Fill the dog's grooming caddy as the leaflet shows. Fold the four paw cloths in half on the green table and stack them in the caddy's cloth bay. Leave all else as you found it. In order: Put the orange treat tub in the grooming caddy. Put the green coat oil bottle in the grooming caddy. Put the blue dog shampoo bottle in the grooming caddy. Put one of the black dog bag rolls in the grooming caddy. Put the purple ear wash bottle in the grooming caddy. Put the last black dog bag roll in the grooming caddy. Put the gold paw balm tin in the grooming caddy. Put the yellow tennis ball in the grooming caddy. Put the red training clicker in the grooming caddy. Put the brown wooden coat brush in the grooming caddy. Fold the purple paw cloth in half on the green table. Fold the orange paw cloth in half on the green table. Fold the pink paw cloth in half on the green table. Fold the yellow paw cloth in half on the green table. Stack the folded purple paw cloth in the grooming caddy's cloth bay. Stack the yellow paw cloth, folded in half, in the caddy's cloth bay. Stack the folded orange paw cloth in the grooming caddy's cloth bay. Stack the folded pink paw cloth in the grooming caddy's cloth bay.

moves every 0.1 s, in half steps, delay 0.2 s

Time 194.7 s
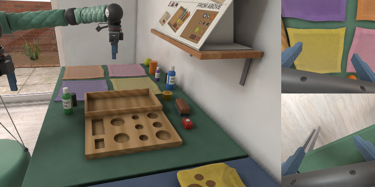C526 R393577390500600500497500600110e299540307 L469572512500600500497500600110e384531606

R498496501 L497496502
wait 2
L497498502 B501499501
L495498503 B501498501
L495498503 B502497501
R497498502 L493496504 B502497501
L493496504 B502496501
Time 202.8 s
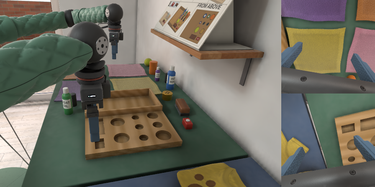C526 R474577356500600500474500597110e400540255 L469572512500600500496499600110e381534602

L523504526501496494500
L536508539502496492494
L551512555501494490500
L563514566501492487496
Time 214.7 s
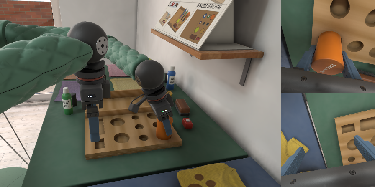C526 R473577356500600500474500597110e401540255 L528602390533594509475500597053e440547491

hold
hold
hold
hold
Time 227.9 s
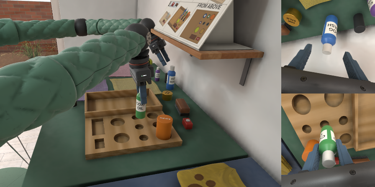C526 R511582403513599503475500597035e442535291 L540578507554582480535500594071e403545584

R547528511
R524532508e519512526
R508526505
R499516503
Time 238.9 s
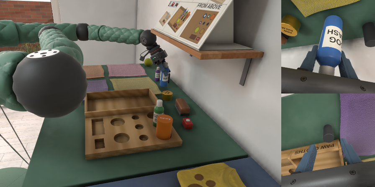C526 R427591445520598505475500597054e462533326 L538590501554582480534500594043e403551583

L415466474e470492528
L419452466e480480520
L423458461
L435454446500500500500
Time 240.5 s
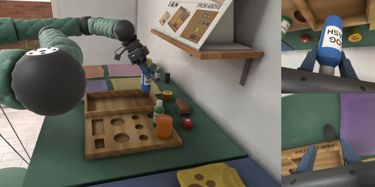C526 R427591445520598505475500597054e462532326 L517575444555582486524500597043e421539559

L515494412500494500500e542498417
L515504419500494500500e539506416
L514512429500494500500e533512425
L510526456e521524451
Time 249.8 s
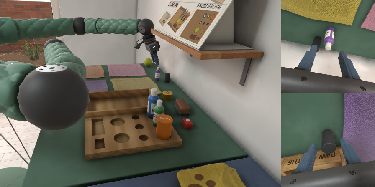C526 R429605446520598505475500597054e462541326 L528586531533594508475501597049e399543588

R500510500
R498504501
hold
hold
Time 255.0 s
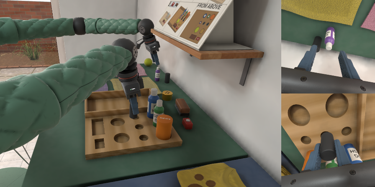C526 R502592401519598505475500597029e436539283 L528586531533594508475500597049e399544588

R506528501
R499518503
R499506503
hold
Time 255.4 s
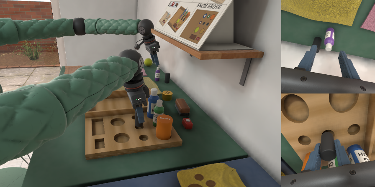C526 R506600400520598505475500597029e437541284 L528586531533594508475500597049e399544588

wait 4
R497496502
hold
hold
hold
R498496504
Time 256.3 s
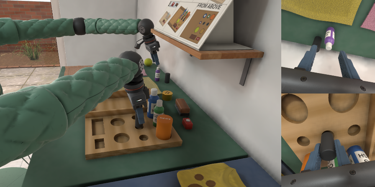C526 R505601400520598505475500597029e437541284 L528586531533594508475500597049e399544588

R498498504
R498500504
R498504501
R498506501
R498506501
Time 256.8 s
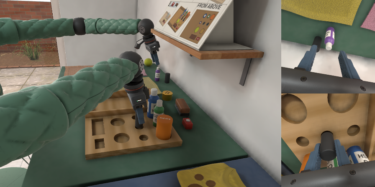C526 R506601401520598505475500597029e437542285 L528586531533594508475500597049e399544588

R497506502
R497506502
R498506501
R498504501
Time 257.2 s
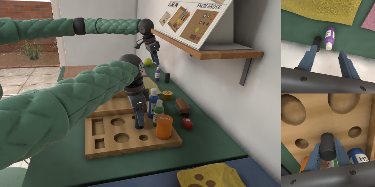C526 R505604401520598505475500597029e438542285 L528586531533594508475500597049e399544588

R498506501
R498506501
R498506501
R498496501
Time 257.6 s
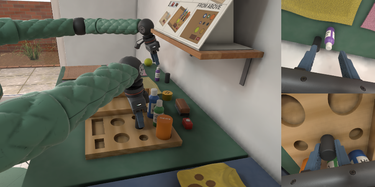C526 R506606401520598505475500597029e438543285 L528586531533594508475500597049e399544588

hold
hold
hold
hold
hold
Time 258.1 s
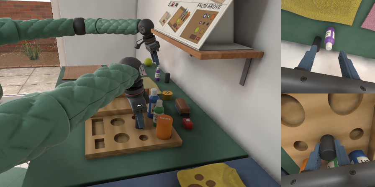C526 R506606401520598505475500597029e438543285 L528586531533594508475500597049e399544588

R496496500500500500515
hold
hold
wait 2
R497492502
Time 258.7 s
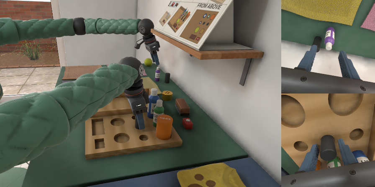C526 R505606401520598505475500597044e438543285 L528586531533594508475500597049e399544588

R496488500
R493476500
R490466499
R485452495
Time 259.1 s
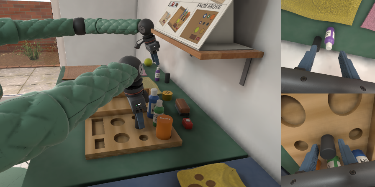C526 R505604401520598505475500597044e437543284 L528586531533594508475500597049e399544588

R482444490500502500500
R478446469501506502500
R472458444500512504503
R469472425499516506500
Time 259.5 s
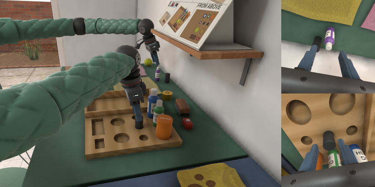C526 R502594398520598505477499597044e434540281 L528586531533594508475500597049e399544588

R469482418499518506504e455500455
R468488416500518507500e451496456
R467488414499518510500
R467488414498518508500
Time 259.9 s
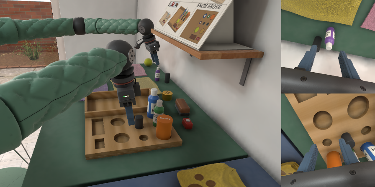C526 R495590381516599503489499599048e423539270 L528585530533594508475500597049e399544588

R469484418500518507503
R469488413500520507500
R470488415498518508500
R468488416498518508500
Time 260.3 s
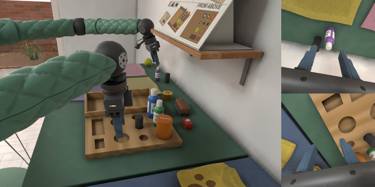C526 R489588363511599502502498600051e408541260 L528586531533594508475500597049e399545588

R468488419500518507503e447504469
R469488418500518507500e446502470
R469486418500518507500
R471490428498516508500
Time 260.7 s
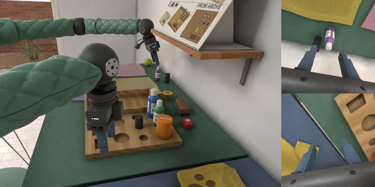C526 R482586345505600501516499599054e394542251 L528586531533594508475500597049e399544588

R477490441499514506500
R484492460498510504500
R488494474499506503500
R494496490
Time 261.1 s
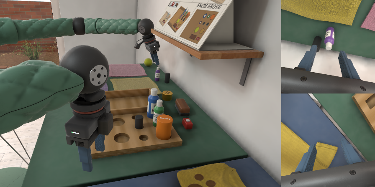C526 R477585332501600500526500597054e384543247 L528586531533594508475500597049e399544588

hold
R498496501
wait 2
L498500501
L498502501
L501510502
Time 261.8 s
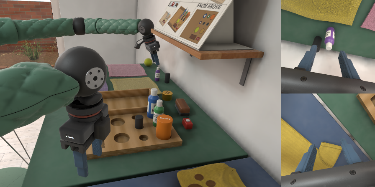C526 R477585331500600500527500596054e383544247 L528586531533594508475500597049e399544588

L505516504
L506524506
L508528505
L509532506
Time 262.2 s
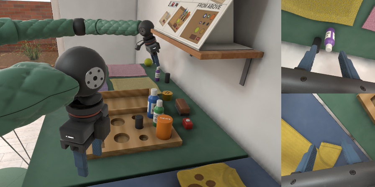C526 R477585331500600500527500596054e383544247 L529588531533594508475500597049e399545587

L510536505
L510534505
L510532505
L507528507
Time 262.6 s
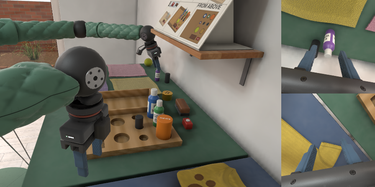C526 R477585331500600500527500596054e383544247 L532597532533594508475500597049e401550586

L503524505e516508485
L502514503e515506486
L501506502
hold
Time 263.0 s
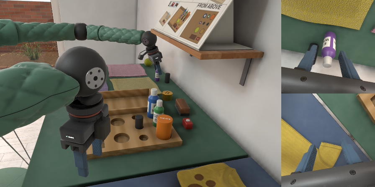C526 R477585331500600500527500596054e383544247 L534603533533594508475500597049e401552585

L498500501
hold
hold
hold
hold
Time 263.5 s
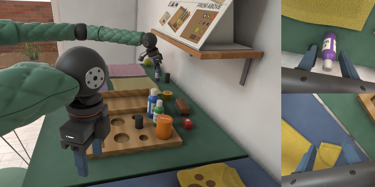C526 R477585331500600500527500596054e383544247 L534604533533594508475500597049e402552585

L497496502
L498496504
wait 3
L497498502500500500493
hold
hold
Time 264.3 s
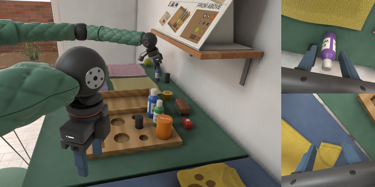C526 R477585331500600500527500596054e383544247 L534604533533594508475500597049e401552585

L498496501500500500493
hold
L498496501500500500493
hold
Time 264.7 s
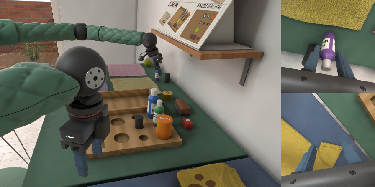C526 R477585331500600500527500596054e383544247 L534604533533594508475500597035e401552585

L497498502500500500493
hold
hold
hold
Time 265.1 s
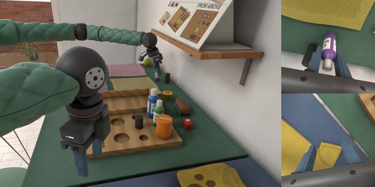C526 R477585331500600500527500596054e383544247 L534604533533594508475500597027e401552585

L497496499500500500493
L497496499500500500504
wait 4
L497492502
L496486500
L493476500
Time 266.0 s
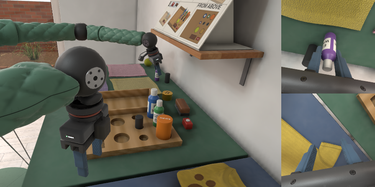C526 R477585331500600500527500596054e383544247 L534604533533594508475500597027e402552585

L485466495
L469458482
L451454464
L437458452e492482510
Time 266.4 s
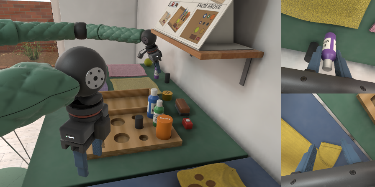C526 R477585331500600500527500596054e383544247 L531598531533594508475500597027e400550586

Re513498506 L429464443
L426468440e493488507
L430466435
L432476430
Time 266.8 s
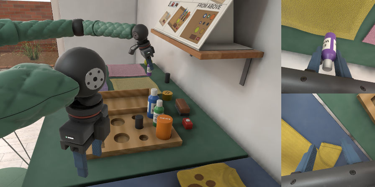C526 R477584330500600500527500596054e383545247 L519591522534594509475500597027e397546590

L441472426
L449478419
L457482414e533492470
L468486409e544494458
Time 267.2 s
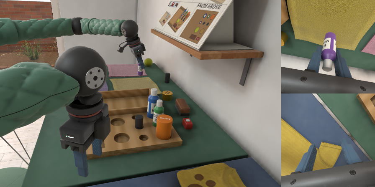C526 R477585331500600500527500596054e383544247 L504585505533594508475500597027e397544590

L475488405e551494449
Re512502504 L482494405e553500445
L489494405e556502439
L490490402e555498437
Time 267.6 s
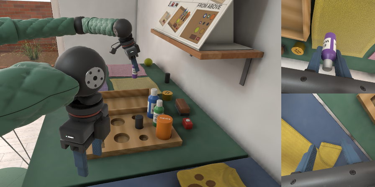C526 R477585331500600500527500596054e383544247 L499584485533594509475500597027e405542581

L488496403e552500436
L488494403
L492492401
L493496403
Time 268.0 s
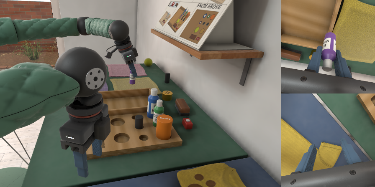C526 R477585331500600500527500596054e383544247 L497583465533594508475500597027e415541569

L498496404e550498419
L505496402e550496411
L510494404e548498408
L514496403499500498500e546504405
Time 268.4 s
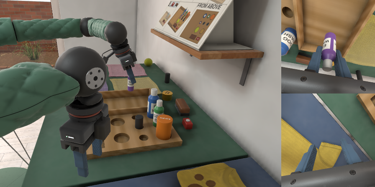C526 R477585331500600500527500596054e383544247 L497583446533594509475500597027e422541557

L518496406e541504408
L520504412e539508404
L517510423e530512417
L512526448e521518439
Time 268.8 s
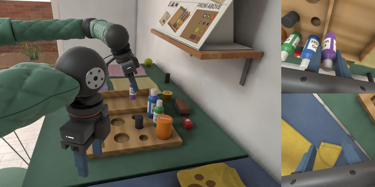C526 R477585330500600500527500596054e383543247 L501583424533594509475500597027e432539535

L506534475e513526464
L501538494
L498536501
L497528502
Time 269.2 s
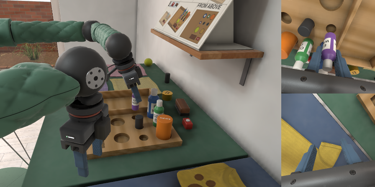C526 R477585331500600500527500596054e383544247 L503589416533594509475500597027e434542528

L497522499
L498514501
L498508501
hold
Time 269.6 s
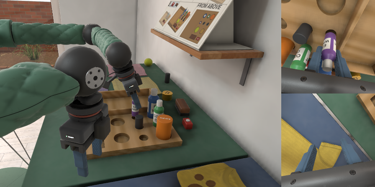C526 R477585330500600500527500596054e383544247 L503596416533594508475500597027e435547528

hold
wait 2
L498498504
L498500504
L497504502
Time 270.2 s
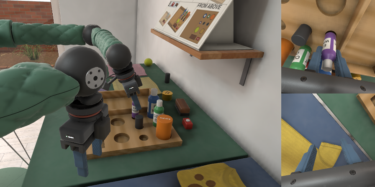C526 R477585331500600500527500596054e383544247 L503596416533594508475500597027e434547528

L497506499
L497508499
L497506502
L497506502
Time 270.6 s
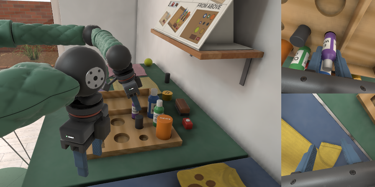C526 R477585331500600500527500596054e383544247 L503598416533594508475500597027e434548528

L497506502
L498508501
L498506501
L498506501
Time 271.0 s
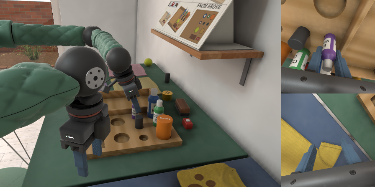C526 R477585331500600500527500596054e383544247 L503600417533594508475500597027e434549529

L498506501
L497496502
hold
L498496501
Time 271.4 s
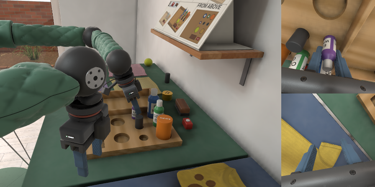C526 R477585331501600500527500596054e383544247 L503601417534594508475500597027e434550529

hold
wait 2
L498496501500500500510
hold
hold
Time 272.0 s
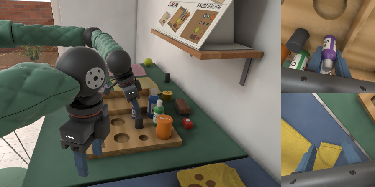C526 R477585331500600500527500596054e383544247 L503601417533594508475500597027e434550529

hold
hold
hold
L496492500
L493486500
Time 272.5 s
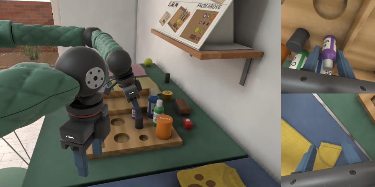C526 R477585331500600500527500596054e383544247 L503601417533594508475500597037e434550528

L488474500
L486464500
L482450497
L477440498
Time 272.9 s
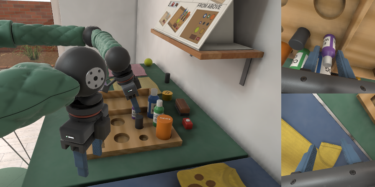C526 R477585331500600500527500596054e383544247 L501598416533594508475500597037e434549529

L475436509e500470500
L477444527e495474515
Re509500504 L483464556e485488540
L489486583e478500559
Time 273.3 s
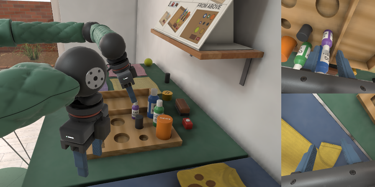C526 R477585330500600500527500596054e383543247 L497585418533594509475500597037e433542532

L492500595
L493496597
L493498597
L498500594e467508564
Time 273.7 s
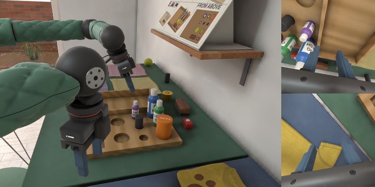C526 R477585331500600500527500596054e383544247 L496584434533594508475500597037e429542543

L503502595e464504563
L506502596500498500503
L509506593
L513502596500500500505
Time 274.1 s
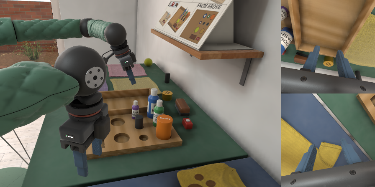C526 R477585331500600500527500596054e383543247 L496585454534594508475500597037e421542560

L515504590
L518504593e467508542
L520504591e468506539
L521504593502500499505e470506535
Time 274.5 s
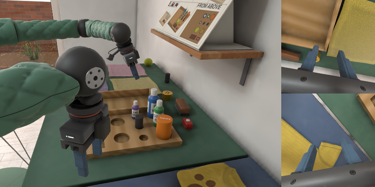C526 R477585331500600500527500596054e383544247 L501586475533594508475500597042e411545575

L522508595e471510533
L523506589e475508528
L523506592e476512525
L526504593500500500504e476508525
